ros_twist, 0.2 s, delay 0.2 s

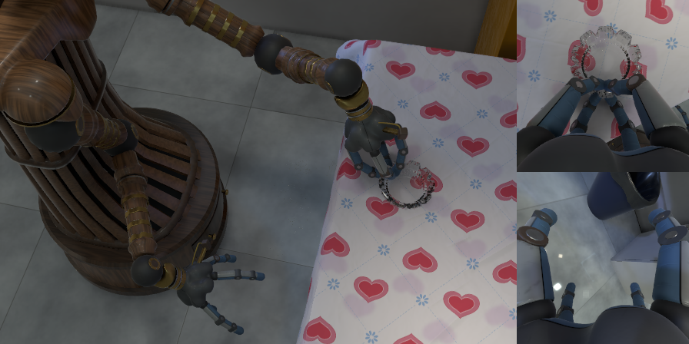R 457 -343 393, 71 18 -68, 33 -94 10, 195, tips 0 -110 179, 109 0 179, 0 109 179, -109 0 179. L 821 -104 786, 46 -26 -85, 18 -91 38, 11, tips 0 13 175, 9 4 177, -3 -18 177, -19 -3 177. Camera 814 -973 2276, -17 47 -87, 97 22 -7

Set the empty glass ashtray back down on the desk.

right_twist: {linear: {x: 0.000, y: 0.000, z: 0.000}, angular: {x: 0.00, y: 0.00, z: 0.00}}
right_gripper: {position: 0.195}
right_thumb: {thumb_x: 0.000, thumb_y: 0.000, thumb_z: 0.000}
right_index: {index_x: 0.000, index_y: 0.000, index_z: 0.000}
right_middle: {middle_x: 0.000, middle_y: 0.000, middle_z: 0.000}
right_ring: {ring_x: 0.000, ring_y: 0.000, ring_z: 0.000}
left_twist: {linear: {x: 0.004, y: -0.002, z: 0.004}, angular: {x: 0.00, y: 0.00, z: 0.00}}
left_gripper: {position: 0.016}
left_thumb: {thumb_x: 0.000, thumb_y: 0.008, thumb_z: 0.001}
left_index: {index_x: 0.009, index_y: 0.000, index_z: 0.000}
left_middle: {middle_x: -0.003, middle_y: -0.012, middle_z: 0.000}
left_ring: {ring_x: -0.012, ring_y: 0.001, ring_z: -0.002}
